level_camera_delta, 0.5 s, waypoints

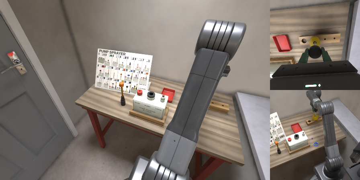R 457 487 624, 0 100 0, 92 0 -40, 42. Base. Camera 676, 0 66 75, 100 0 0

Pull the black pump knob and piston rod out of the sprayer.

R500525500500500500490 B500500500
